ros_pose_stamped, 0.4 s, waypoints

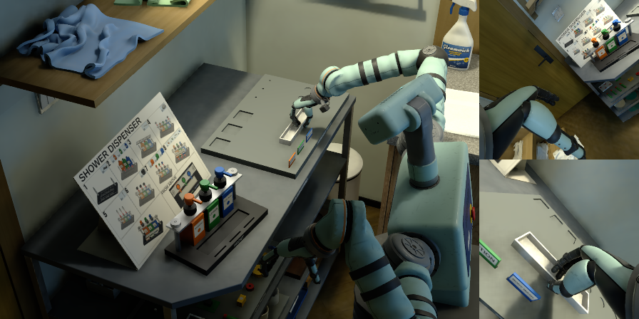R 479 -501 45, 0 0 -100, 99 -16 0, 12, tips 13 27 104, 20 53 105, 5 50 105. L 301 382 315, 0 0 -100, -100 0 0, 81, tips 13 10 103, 18 -89 104, 3 -90 105. Base. Camera 102 1301 1329, 24 -75 -61, -96 -29 -2
right_pose: {position: {x: 0.4787, y: -0.5010, z: 0.0451}, orientation: {x: -0.761, y: -0.649, z: 0.001, w: 0.001}}
right_gripper: {position: 0.0116}
right_thumb: {thumb_x: 0.0126, thumb_y: 0.0273, thumb_z: 0.1043}
right_index: {index_x: 0.0197, index_y: 0.0526, index_z: 0.1049}
right_middle: {middle_x: 0.0052, middle_y: 0.0503, middle_z: 0.1049}
left_pose: {position: {x: 0.3015, y: 0.3821, z: 0.3153}, orientation: {x: 0.707, y: -0.707, z: -0.001, w: 0.001}}
left_gripper: {position: 0.0806}
left_thumb: {thumb_x: 0.0127, thumb_y: 0.0103, thumb_z: 0.1033}
left_index: {index_x: 0.0178, index_y: -0.0890, index_z: 0.1043}
left_middle: {middle_x: 0.0034, middle_y: -0.0895, middle_z: 0.1052}
base: {forward: 0.0000, left: 0.0000, turn_left: 0.000}

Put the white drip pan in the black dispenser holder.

right_pose: {position: {x: 0.4784, y: -0.5017, z: 0.0404}, orientation: {x: -0.760, y: -0.650, z: -0.003, w: 0.001}}
right_gripper: {position: 0.0000}
right_thumb: {thumb_x: 0.0127, thumb_y: 0.0336, thumb_z: 0.1043}
right_index: {index_x: 0.0197, index_y: 0.0481, index_z: 0.1049}
right_middle: {middle_x: 0.0052, middle_y: 0.0433, middle_z: 0.1049}
left_pose: {position: {x: 0.3014, y: 0.3827, z: 0.3152}, orientation: {x: 0.707, y: -0.707, z: 0.000, w: 0.001}}
base: {forward: -0.0003, left: 0.0004, turn_left: 0.000}
